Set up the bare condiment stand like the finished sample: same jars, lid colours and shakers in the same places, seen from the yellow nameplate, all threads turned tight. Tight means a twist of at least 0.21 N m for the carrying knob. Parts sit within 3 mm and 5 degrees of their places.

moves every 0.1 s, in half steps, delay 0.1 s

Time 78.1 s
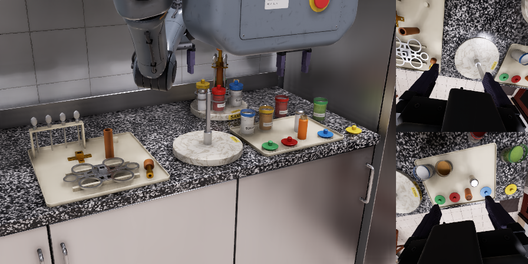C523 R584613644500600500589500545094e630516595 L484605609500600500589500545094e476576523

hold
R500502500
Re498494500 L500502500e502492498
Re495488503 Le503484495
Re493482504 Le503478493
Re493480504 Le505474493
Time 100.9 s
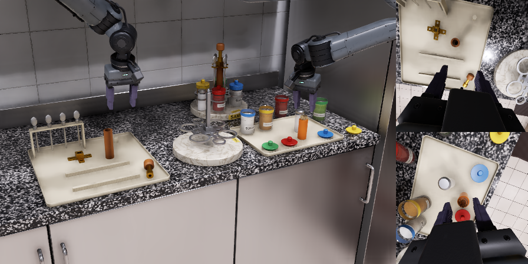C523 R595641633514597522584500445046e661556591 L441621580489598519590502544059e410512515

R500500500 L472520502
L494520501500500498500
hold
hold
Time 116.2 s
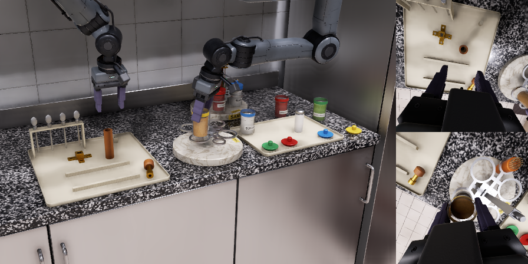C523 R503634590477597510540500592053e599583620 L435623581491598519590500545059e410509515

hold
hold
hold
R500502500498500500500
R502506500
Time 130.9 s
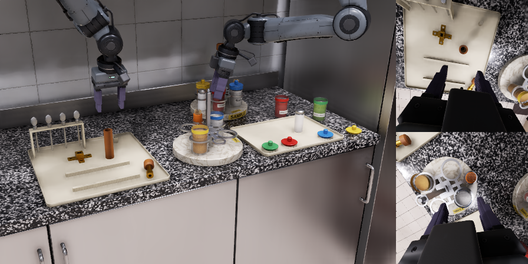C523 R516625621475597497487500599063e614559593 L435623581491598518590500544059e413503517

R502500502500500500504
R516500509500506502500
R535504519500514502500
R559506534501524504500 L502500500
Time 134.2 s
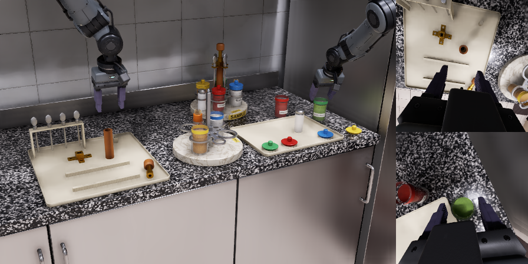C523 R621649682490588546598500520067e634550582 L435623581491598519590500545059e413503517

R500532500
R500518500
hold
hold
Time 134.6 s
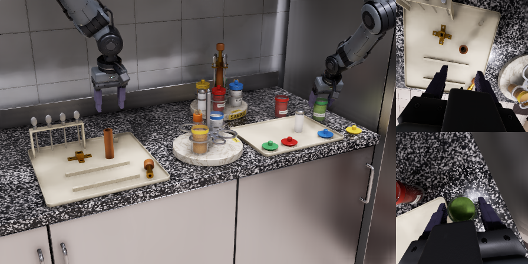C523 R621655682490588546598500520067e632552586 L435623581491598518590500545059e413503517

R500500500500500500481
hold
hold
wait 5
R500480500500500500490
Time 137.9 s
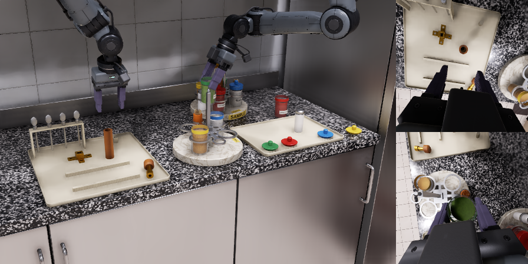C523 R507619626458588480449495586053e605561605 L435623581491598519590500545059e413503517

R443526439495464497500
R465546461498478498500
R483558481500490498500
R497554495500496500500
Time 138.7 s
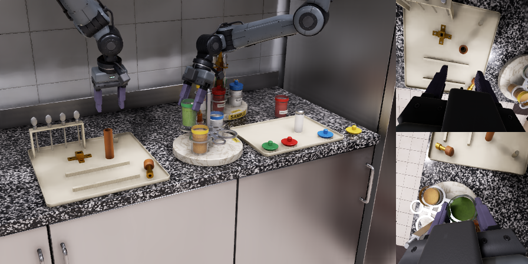C523 R494634611469589466426500567053e588560613 L435623581491598518590500545059e413503517

hold
hold
R500502502498500500500
R503506503
R501508504
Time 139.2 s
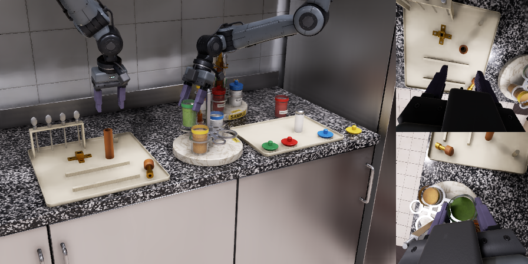C523 R494635611469588465426500567053e588560613 L435623581491598518590500545059e413503517

R500510500
R500510500
R500506500
R500502502
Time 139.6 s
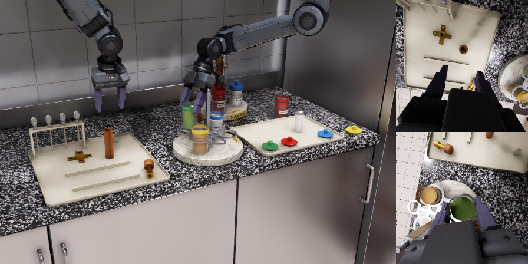C523 R494637612469588465426500567053e588560614 L435623581491598518590500545059e413503517

hold
hold
R500516500
R500534500
R500542500
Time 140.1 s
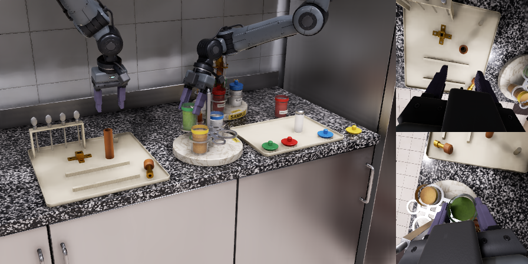C523 R494639612468588465426500567053e588560614 L435623581491598519590500545059e413503517

R500542500
R500532500
R500518500
hold
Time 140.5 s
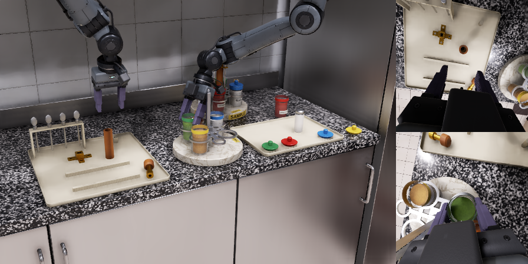C523 R494648611468588465426500567053e585559616 L435623581491598518590500545059e413503517

R500502500
hold
hold
R500500500
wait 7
R500500500500500500510
R500500500500500500509
hold
hold
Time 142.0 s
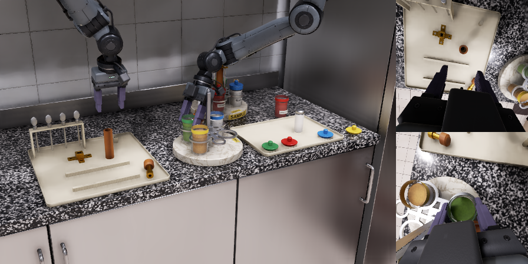C523 R494648612469588465426500567053e585559616 L435623581491598519590500545059e413503517

R500496500
R500482500
R500462502
R504438507
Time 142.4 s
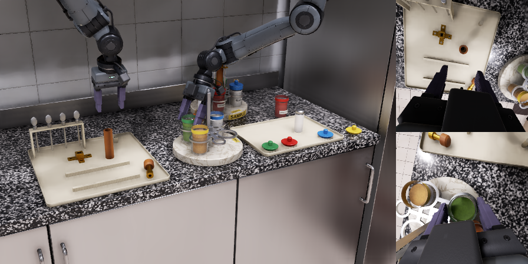C523 R494646612469588465426500567062e586559616 L435623581491598519590500545059e413503517

R513428520502502498500
R535454554505506493500
R554488586508508490500
R566504600510510490500
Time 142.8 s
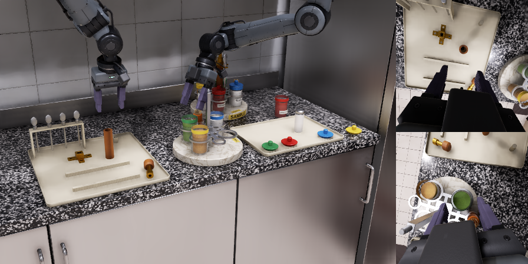C523 R497634617470590468428500569062e591560616 L435623580491598518590500545059e413503517

R569504595510510490484
R578506583508510490500e543496517
R590506572510512490500
R602508551510512488500
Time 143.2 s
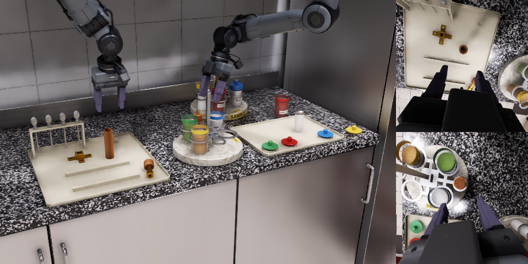C523 R513634639474594477433500575062e599559622 L435623581491598519590500545059e413503517

R608508535510510488500
R613506520508510488500
R614506507508510488500
R615506503508510488500e586482472
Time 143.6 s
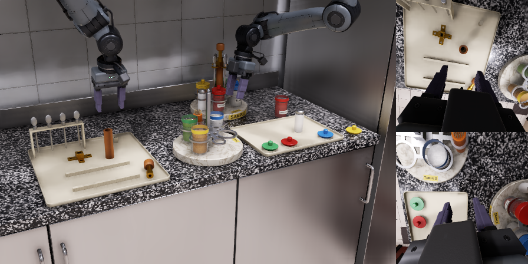C523 R537636647482597485440501580046e616557621 L435623581491598519590500545059e413503517

R617506502508510488500e586476470
R615506503508510488500
R615506503508510488500
R615506503508510488500
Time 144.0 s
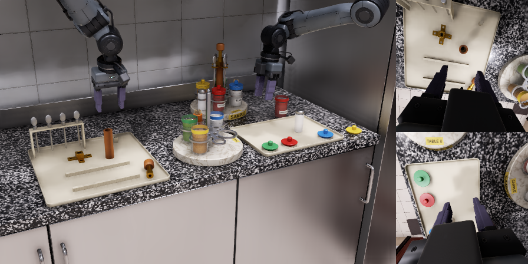C523 R563637648490599492447501585046e635551615 L435623581491598518590500545059e413503517

R613506503508510490500
R603510503508510490500
R582516502506508490500
R549524501
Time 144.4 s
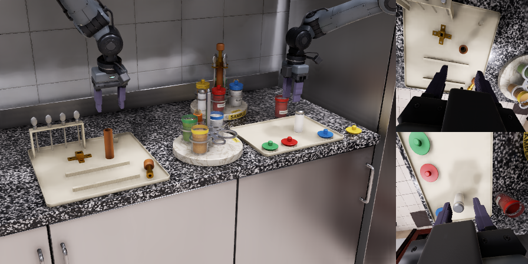C523 R588639648498600499454500589046e652541612 L435623581491598519590500545059e413503517

R520528500
R506518499
hold
hold
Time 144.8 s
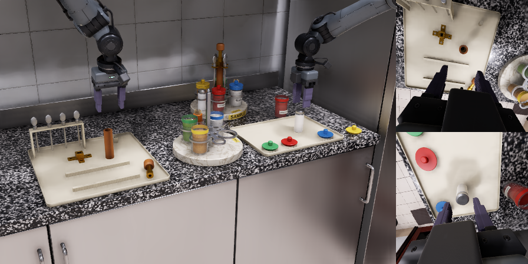C523 R595644648500600500455500589046e655538612 L435623581491598518590500545059e413503517

R498514500
R500528500
R500538500
R500542502
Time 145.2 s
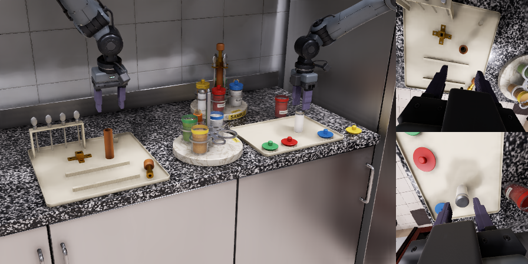C523 R595647648500600500455500589046e654539612 L435623581491598518590500545059e413503517

R498538500
R500528500
R500514500502500500500
hold
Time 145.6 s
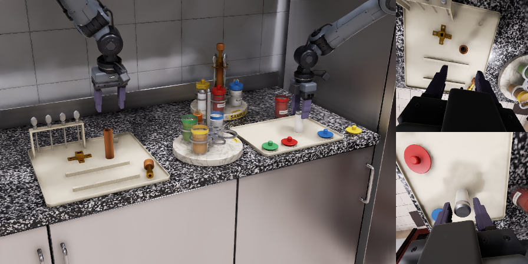C523 R595655649500600500455500589046e650542613 L435623581491598518590500545059e413503517

hold
R500500500500500500480
hold
hold
hold
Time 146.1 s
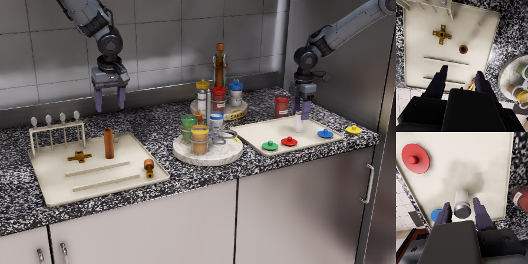C523 R595655649500600500455500589046e650542612 L435623581491598519590500545059e413503517

hold
R500500500500500500492
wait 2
R500482500
R498462498
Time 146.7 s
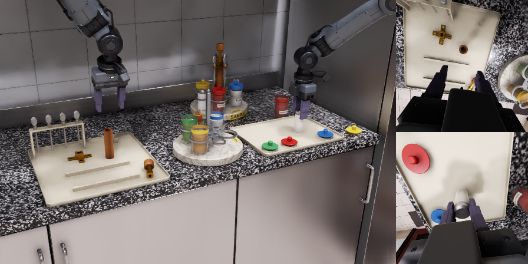C523 R595655649500600500455500589031e650542612 L435623581491598519590500545059e413503517

R490444490500504500500
R474432477500510500500e511494475
R447448455500516498500e491512461
R424472435500522500500e471526455
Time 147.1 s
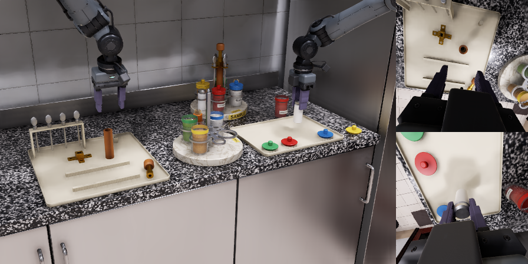C523 R592643646500600501458499591031e654540609 L435623581491598519590500545059e413503517

R412482428500524500500
R414482427500524500500
R414482429500526500500
R414484429500526500500
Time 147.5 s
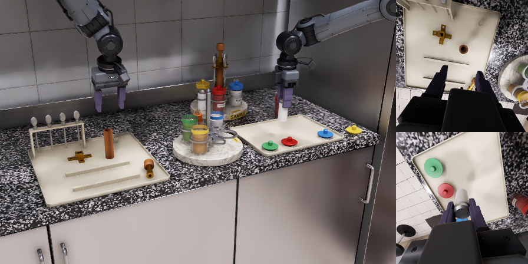C523 R574638631500600501475499597031e647546600 L435623581491598518590500545059e413503517

R414484429500524502500
R414484429498524502500
R416484429498526500500
R414482427500526500500
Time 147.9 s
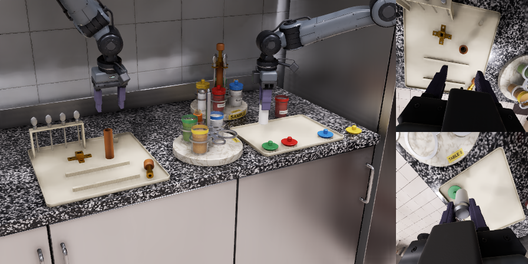C523 R555635615500600500494500600031e639551599 L435623581491598518590500545059e413503517

R414482427500524500500
R416484427498524500500
R416484427498524502500
R417486431500524502500
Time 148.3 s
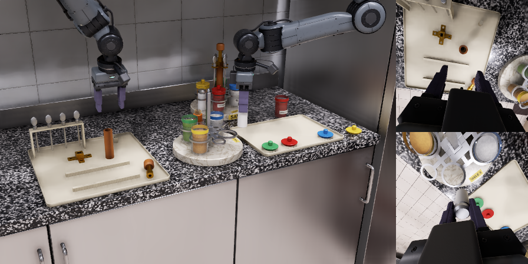C523 R536631599500600500514500599031e624557604 L435623581491598519590500545059e413503517

R429500440500522500500
R444518453498516500500
R469528472498508500500
R490528490
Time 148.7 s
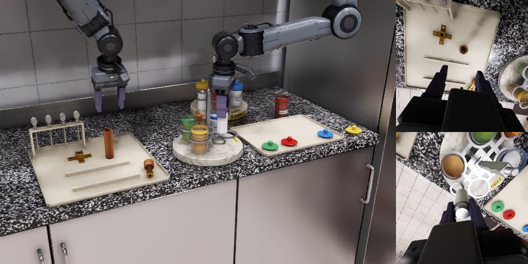C523 R520631585500600500530500595031e608560604 L435623581491598518590500545059e413503517

R500518498
R500506500
hold
hold
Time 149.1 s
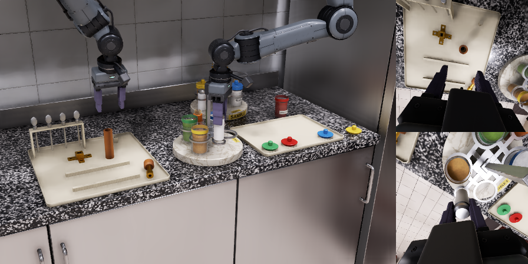C523 R519635584500600500531500595031e605561603 L435623581491598518590500545059e413503517

R498502500503502505500
R498504500506502509500
R498504502506500507500
hold
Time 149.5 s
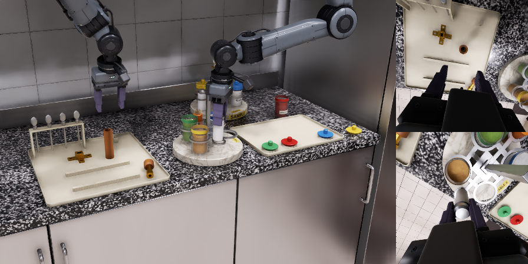C523 R519636584496600503532499595031e606561606 L435623581491598519590500545059e413503517

hold
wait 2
R500502500
R500504500
R500508500
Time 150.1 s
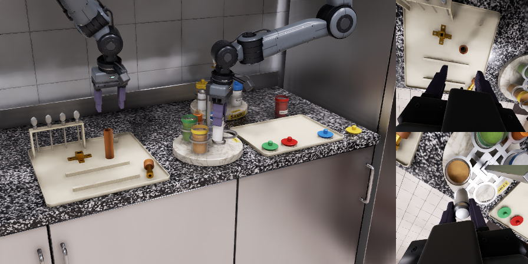C523 R518636584495600503532499595031e606561607 L435623581491598518590500545059e413503517

R500510500
R500510500
R500508500
R500500500
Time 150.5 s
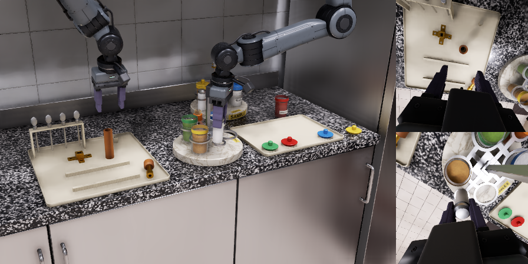C523 R518638584495600503532498595031e605561607 L435623581491598519590500545059e413503517

hold
hold
hold
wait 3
R502504500498500500500
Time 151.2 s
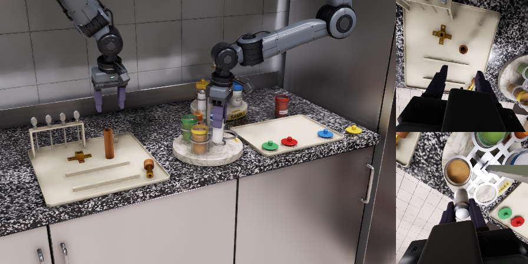C523 R518638584495600503532498595031e606561607 L435623581491598519590500545059e413503517

R502508500
hold
hold
R502496500
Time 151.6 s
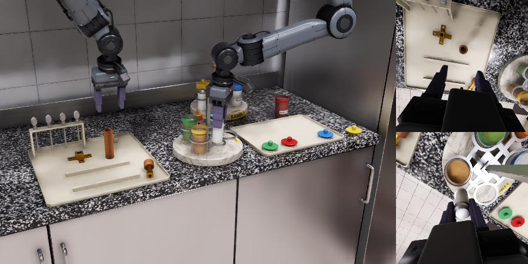C523 R518638584495600503532499595031e606561607 L435623581491598519590500545059e413503517

R502486500
R500486500
hold
hold
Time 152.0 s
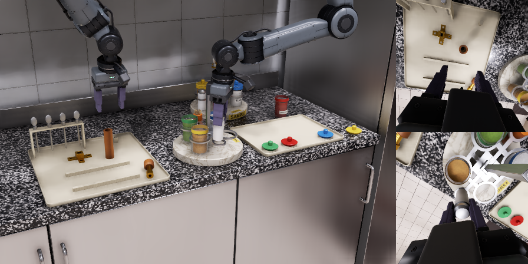C523 R519636584495600502532499595031e607561606 L435623581491598519590500545059e413503517

hold
R500500500500500498500
R503504497497500495500
R505506497496500493500
R503508497
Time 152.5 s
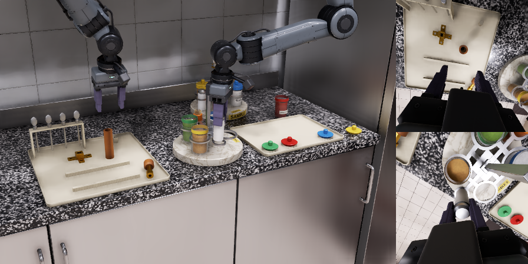C523 R519636584498600501532500595031e606561605 L435623581491598519590500545059e413503517

R500510500
R500510500
R500506500
hold
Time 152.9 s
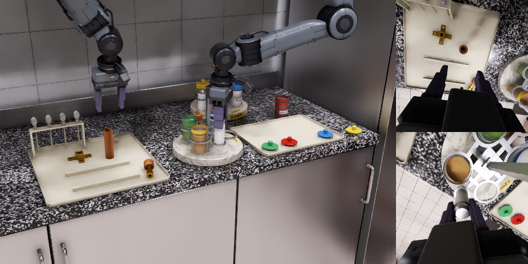C523 R519638584499600501532500595031e605561604 L435623581491598518590500545059e413503517

hold
R500516500
R500534500
R500542500
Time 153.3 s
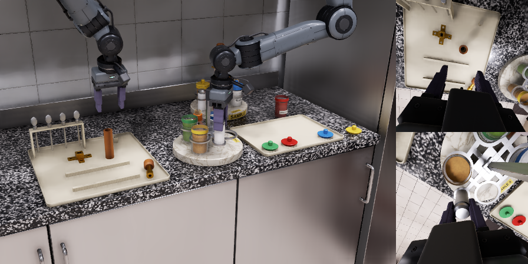C523 R519641584499600501532500595031e605561603 L435623581491598519590500545059e413503517

R500542500
R498532500
R498520500
hold
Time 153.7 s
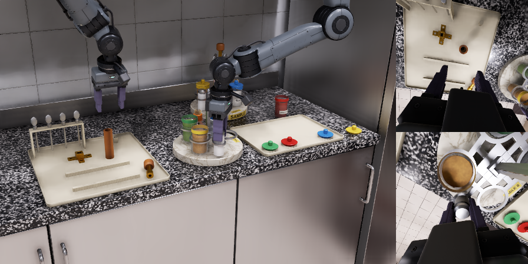C523 R519649584499600501532500595031e602561602 L435623581491598518590500545059e413503517

R502504500
hold
hold
R500500500
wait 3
R500500500500500500510
R500500500500500500509
hold
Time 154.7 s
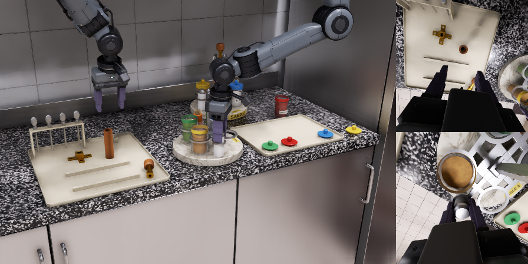C523 R519649584499600501532500595031e602561602 L435623581491598519590500545059e413503517

hold
R500492500
R500474500
R502452502
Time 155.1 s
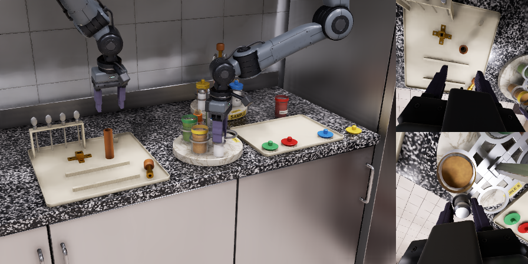C523 R519649584499600501532500595040e602561602 L435623581491598519590500545059e413503517

R506424509500502502500
R517420529500504502500
R539450563503508503500
R558482592503512505500
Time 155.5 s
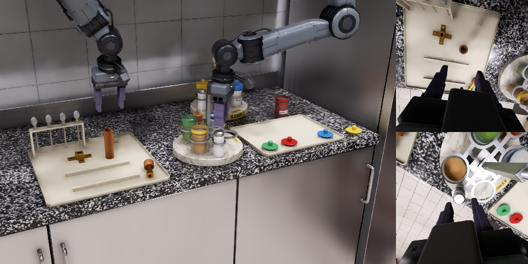C523 R521634587498600501533500594040e609560605 L435623581491598519590500545059e413503517

R566500604503514505500
R566508602503516505526
R564508602503516505500
R564508604504514507500
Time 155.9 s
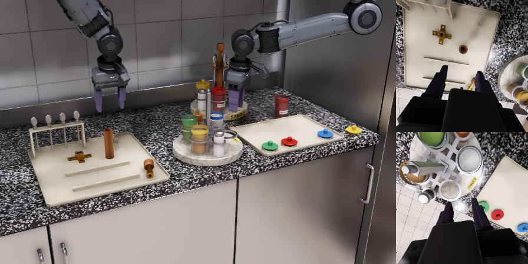C523 R534632608494600503543500590040e626556604 L435623581491598519590500545059e413503517

R564508604506514507500
R564508604505516505500
R563506605505516505500
R564508604505516505500
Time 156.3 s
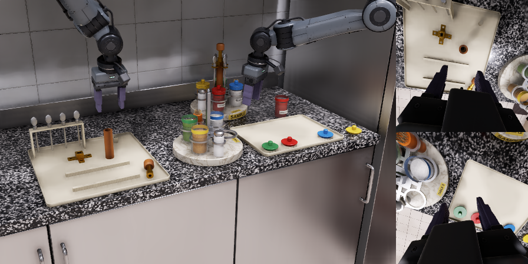C523 R549634631489599507553500585066e634553593 L435623581491598519590500545059e413503517

R565508606505514505500e484504485
R565508606503514505500e482508500
R564506604505516505500
R565506606505516505500
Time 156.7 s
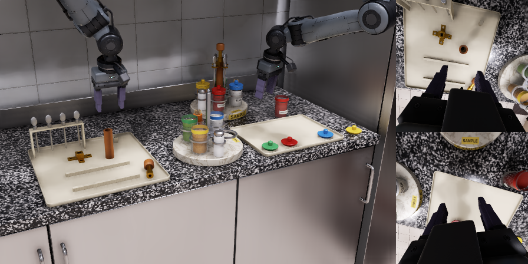C523 R563636654486598511562500578066e631553589 L435623581491598519590500545059e413503517

R564506604505516505500
R562508601505514505500
R559512591505512505500
R548516575503510503500
